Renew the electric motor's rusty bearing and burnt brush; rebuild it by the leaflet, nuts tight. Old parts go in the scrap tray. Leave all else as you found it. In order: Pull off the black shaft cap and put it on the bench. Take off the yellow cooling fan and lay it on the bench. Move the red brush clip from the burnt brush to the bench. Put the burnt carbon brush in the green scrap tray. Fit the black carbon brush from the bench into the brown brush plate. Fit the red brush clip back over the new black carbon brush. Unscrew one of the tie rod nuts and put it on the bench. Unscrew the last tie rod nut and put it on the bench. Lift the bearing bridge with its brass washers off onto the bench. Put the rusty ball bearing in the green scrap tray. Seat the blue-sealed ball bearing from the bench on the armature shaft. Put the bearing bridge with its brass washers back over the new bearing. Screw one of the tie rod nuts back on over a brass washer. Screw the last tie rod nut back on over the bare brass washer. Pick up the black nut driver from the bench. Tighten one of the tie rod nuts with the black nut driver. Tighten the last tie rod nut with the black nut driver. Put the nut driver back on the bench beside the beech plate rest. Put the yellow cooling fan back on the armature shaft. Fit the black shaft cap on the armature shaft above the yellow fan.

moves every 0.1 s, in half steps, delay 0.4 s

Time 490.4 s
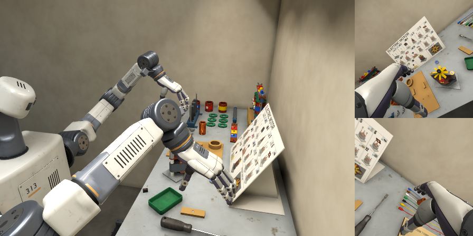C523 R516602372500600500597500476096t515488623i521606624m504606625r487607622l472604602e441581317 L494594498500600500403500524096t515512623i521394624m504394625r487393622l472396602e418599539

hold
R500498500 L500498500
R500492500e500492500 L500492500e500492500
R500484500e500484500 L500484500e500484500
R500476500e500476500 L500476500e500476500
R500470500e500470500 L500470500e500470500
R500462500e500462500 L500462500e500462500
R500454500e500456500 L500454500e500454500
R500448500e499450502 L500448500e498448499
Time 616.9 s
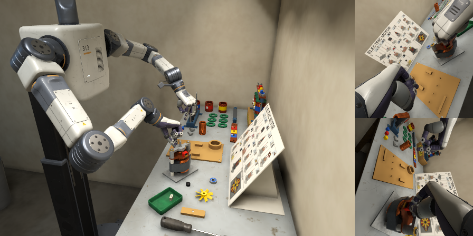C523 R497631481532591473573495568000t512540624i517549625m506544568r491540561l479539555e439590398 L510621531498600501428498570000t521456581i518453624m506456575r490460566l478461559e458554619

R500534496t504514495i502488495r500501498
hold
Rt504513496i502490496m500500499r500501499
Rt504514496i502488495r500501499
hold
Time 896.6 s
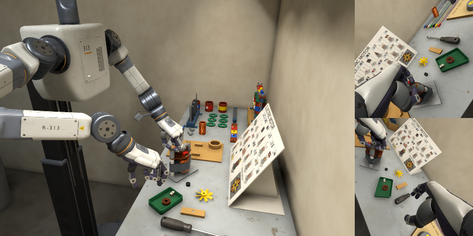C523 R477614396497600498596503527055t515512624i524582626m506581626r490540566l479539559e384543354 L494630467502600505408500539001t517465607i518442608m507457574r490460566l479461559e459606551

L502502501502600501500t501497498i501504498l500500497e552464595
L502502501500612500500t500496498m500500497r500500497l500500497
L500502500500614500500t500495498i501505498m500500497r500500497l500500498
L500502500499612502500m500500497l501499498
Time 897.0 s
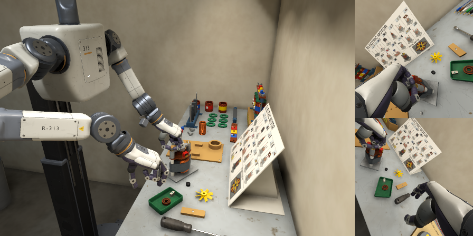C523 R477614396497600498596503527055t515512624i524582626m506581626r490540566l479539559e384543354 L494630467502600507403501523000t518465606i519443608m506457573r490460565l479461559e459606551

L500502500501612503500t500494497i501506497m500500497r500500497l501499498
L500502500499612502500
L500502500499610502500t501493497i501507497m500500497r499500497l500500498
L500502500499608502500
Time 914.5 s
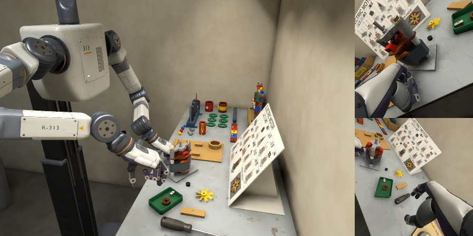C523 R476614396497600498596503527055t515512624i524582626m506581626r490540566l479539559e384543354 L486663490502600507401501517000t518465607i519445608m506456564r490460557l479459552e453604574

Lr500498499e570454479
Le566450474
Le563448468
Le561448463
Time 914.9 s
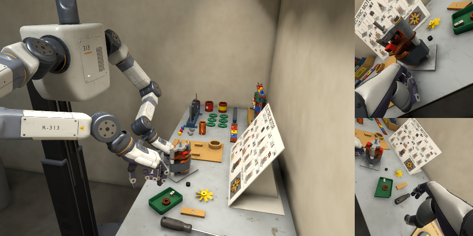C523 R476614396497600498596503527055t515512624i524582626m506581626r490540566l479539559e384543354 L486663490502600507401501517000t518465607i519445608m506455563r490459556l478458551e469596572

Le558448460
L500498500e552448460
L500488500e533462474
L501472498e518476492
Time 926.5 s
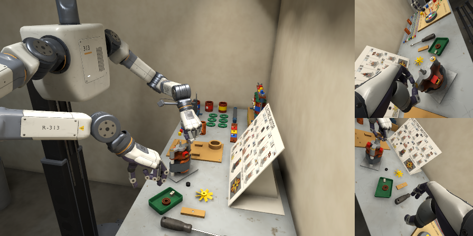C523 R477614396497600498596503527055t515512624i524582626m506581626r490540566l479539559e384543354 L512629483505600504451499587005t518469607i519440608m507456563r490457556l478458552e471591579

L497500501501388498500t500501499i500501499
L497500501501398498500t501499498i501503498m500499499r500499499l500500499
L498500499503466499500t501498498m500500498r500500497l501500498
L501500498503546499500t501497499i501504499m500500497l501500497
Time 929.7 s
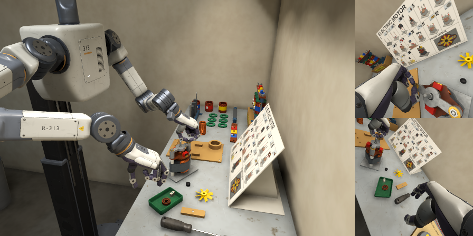C523 R476614396497600498596503527055t515512624i524582626m506581626r490540566l479539559e384543354 L512629483500600507400500499000t517465606i519444607m506457571r490460564l478461558e461605556

L499502497499612502500t500494497i501506497m500500497r500500497l500500498
L499504497499610502500t500493497m500500497l500500498
L498504499499608502500i501507497m500500497r500499498l500499498
L498502499497608501500m500499498r500499498l500499498
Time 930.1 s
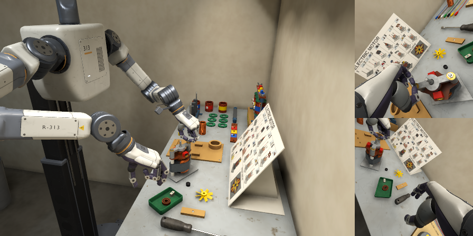C523 R477614396497600498596503527055t515512624i524582626m506581626r490540566l479539559e384543354 L512629483505600506427500568000t518465606i519444607m506457568r490460560l479460555e468595575

L498504499497606501500
L498504499500608500500e540478455
L498502499500584500500m500499499r499499499l500499499
L500502500497544501500
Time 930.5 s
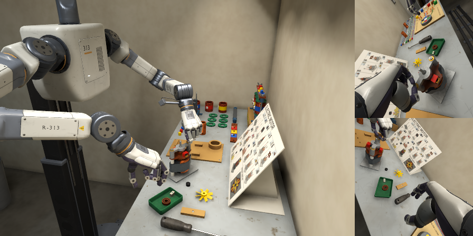C523 R477614396497600498596503527055t515512624i524582626m506581626r490540566l479539559e384543354 L512629482507600501493499600000t517465606i519444608m506456564r490459558l478459552e478582581

hold
Lr500498499
hold
L500502500502492501500t501495498i501505498r500499500
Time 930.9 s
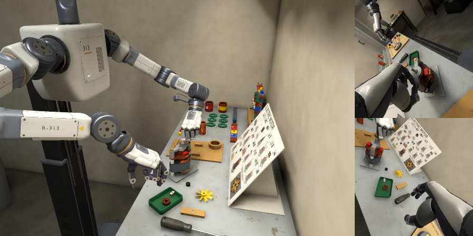C523 R477614396497600498596503527055t515512624i524582626m506581626r490540566l479539559e384543354 L512629482506600497547500588000t518465606i519444608m506455563r490458556l478458551e484579574

L502504501502454501500t500499499i500501499r500501500
L501504503500416500500t500501500i500499500
L500504504500398500500t500504500i499496500r500501500e449538538
L499502502500396500500t500504501e442554518
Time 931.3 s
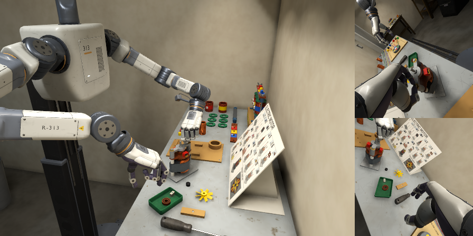C523 R477614396497600498596503527055t515512624i524582626m506581626r490540566l479539559e384543354 L512629482506600497546500589000t517465606i519444608m506455563r490457556l478458551e484579574

L500500500500392500500t500501500
L503498499499390497500
L502498501499390497500
L500498500501388498500t500495500i500505500m500502511r500502510l501503509
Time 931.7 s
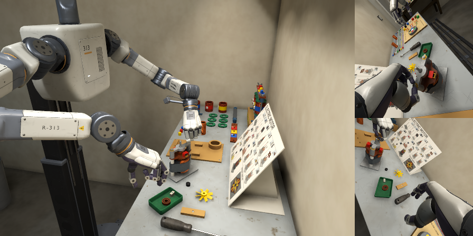C523 R477614396497600498596503527055t515512624i524582626m506581626r490540566l479539559e384543354 L512629483506600502484499599005t517468606i518441608m506455563r490458556l478458551e475585581

L499498502501390498500
L498498499501390498500i501505500
L498500499502390501500t500501499i500501499
L496502499502402501500t502498498i501503498m500499499r500499499l500500499
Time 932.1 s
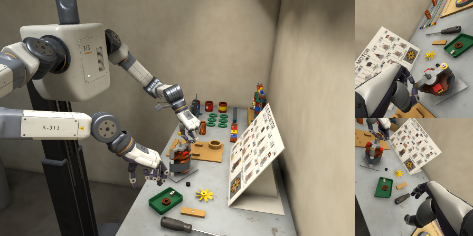C523 R477614396497600498596503527055t515512624i524582626m506581626r490540566l479539559e384543354 L512629483504600505420500560003t517466606i518441608m506456565r490459558l478459553e466597573

L499502497503476499500t502497498m500500497r500500497l501500497e498506471
L501502498503554499500m500500497
L502502501502598501500t500496498i500504498m500500497r500500497l501500497
L502502501499610502500t500495498i500504498m500500497r500500497e533456605
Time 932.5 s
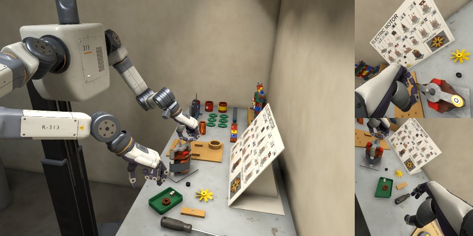C523 R476614396497600498596503527055t515512624i524582626m506581626r490540566l479539559e384543354 L511629484499600506400500491000t517465606i519444608m506457574r490460566l479461560e459606553

L500502500499612502500t500494498i500505498m500500497l500500498
L501502498500610500500t500493497i501506498m500500497r500499497l500499498
L499504497500610500500
L499504497499612502500i501506497m500500497r500499497l500499498
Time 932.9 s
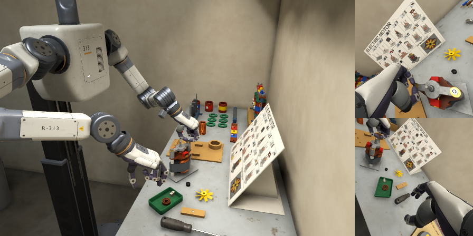C523 R476614396497600498596503527055t515512624i524582626m506581626r490540566l479539559e384543354 L512629483503600507409500541000t518465606i519444607m506457570r490460562l479461556e463601567

L500504500499608502500
L500504500497606501500
L498504499499608502500t501493496m500499498r500499498l500499498
L499502497499600502500t501495497i501505498r500499499l500499499
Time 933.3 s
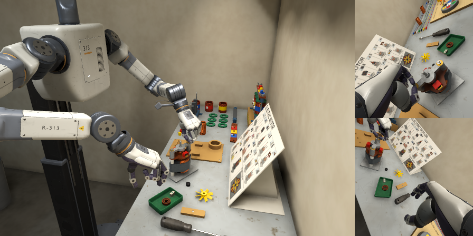C523 R476614396497600498596503527055t515512624i524582626m506581626r490540566l479539559e384543354 L512629482507600504463499593000t517465606i519444608m506457566r490459559l479460554e473588580

L500502500497534501500t500498499i500502499m500499500
L502502501498454499500t500501500i500499500m500501501r500501501l500501501
L500502504500406500500t499503500i499496500
L499502504500396500500e456534526
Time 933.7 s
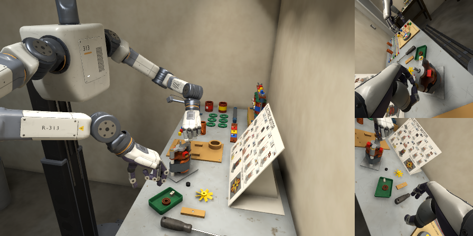C523 R476614396497600498596503527055t515512624i524582626m506581626r490540566l479539559e384543354 L512629482507600499534499594000t518464606i519444607m506456564r490458557l478459552e482580576

L500500500500394500500t500501500i500498500
L501500498498392499500
L503500499499390497500
L500500500501388498500t500497500i500503500m500500510r500500508l501501507
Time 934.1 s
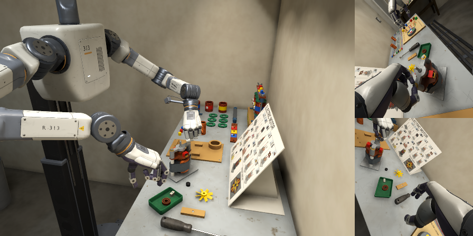C523 R476614396497600498596503527055t515512624i524582626m506581626r490540566l479539559e384543354 L512629483507600502488499599003t517467606i518441607m506457565r490459558l478460552e477583581

L500498500500390500500t500496501i500504501
L497498501500390500500i500504501
L497500501502390501500t501501500i501505500
L498502499502394501500t501500498i500502498
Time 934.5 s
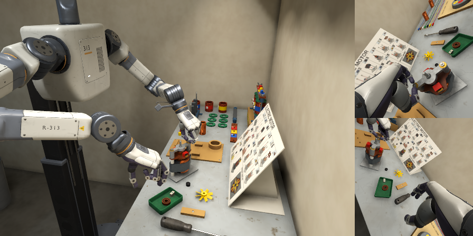C523 R477614396497600498596503527055t515512624i524582626m506581626r490540566l479539559e384543354 L512629483504600505423500563002t517466606i518441607m506457567r491460559l478460554e468596575

L500502496503460499500t501497497i501503497m500500498r500500499l500500499e494510453
L500502496504542500500i500501498m500500497r500500497l500500497
L500502500504594501500t501495499i501504499m500500497
L502502501499608502500t501495498i501505498m500500497r499500497l501500497e531456604
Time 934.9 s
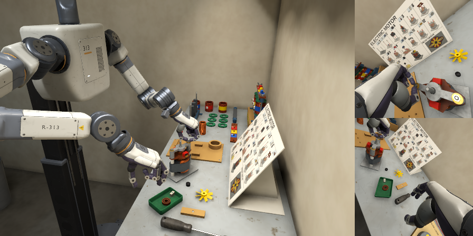C523 R476614396497600498596503527055t515512624i524582626m506581626r490540566l479539559e384543354 L512629484499600505400500492000t517466606i519445608m506457574r490459566l479461559e460605555

L502502501499610502500t501494498m500500497r499500497l501499498
L500504500500610500500t501493497i501506497m500500497l501499498
L499504497500610500500m500500497r500499497l500499498
L499504497499610502500
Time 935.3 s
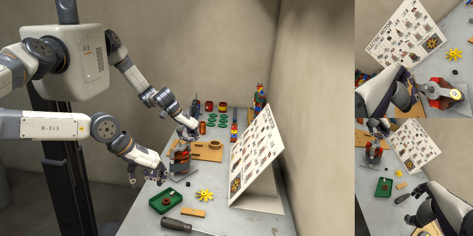C523 R476614396498600498596503527055t515512624i524582626m506581626r490540566l479539559e384543354 L512629483503600507407500538000t518465606i519444607m507457571r490460562l479461556e465600567

L498504499499610502500i501507497m500500497r500499497l500500498
L498504499499606502500
L498504499499606502500m500500497r500499498l500499498
L498504499499608502500
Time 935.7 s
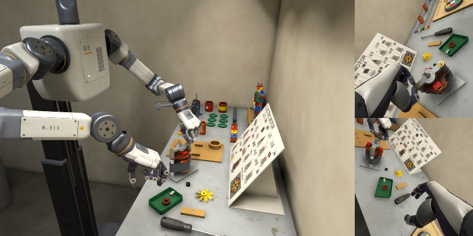C523 R477614396497600498596503527055t515512624i524582626m506581626r490540566l479539559e384543354 L512629482507600504460499591000t518465606i519444607m507457567r490459559l479460554e473588581

L498502499497580501500
L500502500497540501500m500499499r500499499l500499499
hold
hold
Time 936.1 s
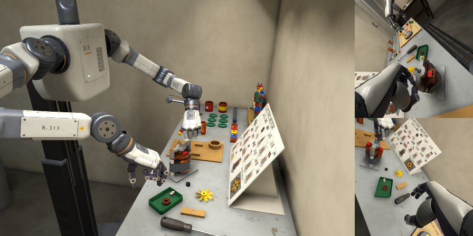C523 R476614396497600498596503527055t515512624i524582626m506581626r490540566l479539559e384543354 L512629482507600499531499595000t518465606i519444607m507457564r490458557l478459552e483579577

hold
L502504501502460501500t500495498i500504498
L501504503502416501500t500499500i500501500
L501504503500394500500t500502500i500498500e446542540
